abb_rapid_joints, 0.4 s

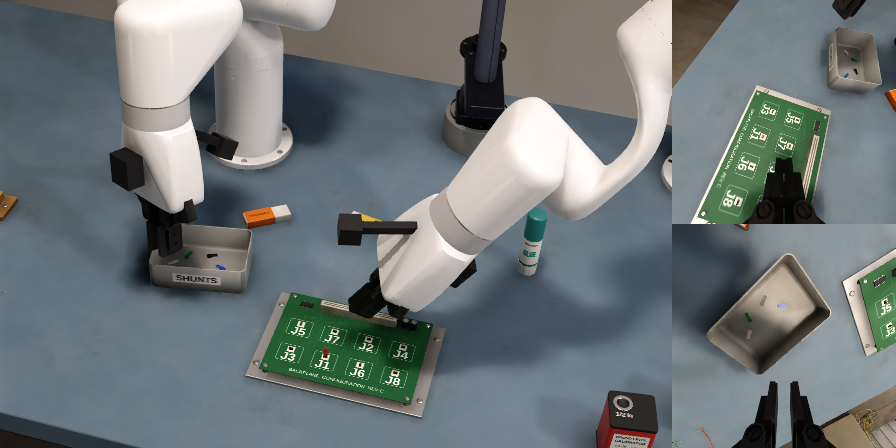R joints -16 -23 6 165 13 28 -161, 376 -387 102, 18 4 -98, 65 75 15, 12. L joints 4 35 45 119 11 14 -52, 442 -136 86, -2 -56 -83, -99 -13 11, 1. Camera 1350 -144 996, -75 -3 -66, -8 100 4
T_ROB_R: MoveAbsJ [-16.4,-22.5,5.7,165.1,13.3,28.2,-160.7], vmax, fine, tool0;
T_ROB_R: g_MoveTo 12.0;
T_ROB_L: MoveAbsJ [3.5,35.0,45.4,118.7,10.9,13.7,-52.1], vmax, fine, tool0;
T_ROB_L: g_MoveTo 0.6;

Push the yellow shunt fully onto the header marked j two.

T_ROB_R: MoveAbsJ [-20.9,-26.0,11.6,171.5,1.8,21.5,-160.5], vmax, fine, tool0;
T_ROB_L: MoveAbsJ [-0.7,42.0,48.3,115.7,5.6,17.6,-70.9], vmax, fine, tool0;
T_ROB_L: g_MoveTo 0.0;
